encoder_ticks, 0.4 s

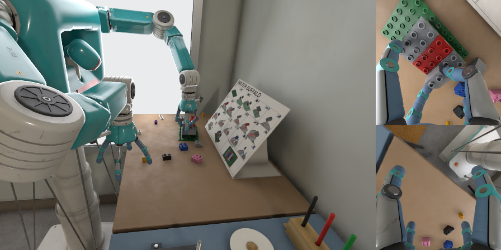R joints 49 54 -74 135 59 -87 -1, 272 -201 111, 0 1 -100, 0 100 1, 126, tips 0 -73 123, 72 0 123, 0 72 123, -72 0 123. L joints 90 31 -119 83 103 -45 -120, 473 155 69, 0 -1 -100, 100 -3 0, 25, tips 0 18 122, 75 0 122, 0 -20 122, -76 0 121. Torso joints 523. Base. Camera 410 -724 478, 7 90 -42, 100 -5 6
2602,2666,1211,3581,2722,1061,2036,126,0,-73,123,72,0,123,0,72,123,-72,0,123,3073,2403,695,2987,3223,1532,684,25,0,18,122,75,0,122,0,-20,122,-76,0,121,523,0,0,2048

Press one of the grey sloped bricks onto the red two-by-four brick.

2603,2665,1211,3580,2723,1061,2035,126,0,-73,123,72,0,123,0,72,123,-72,0,123,3062,2399,696,2976,3219,1535,680,10,0,-10,102,75,0,122,0,19,90,-76,0,121,523,0,0,2048
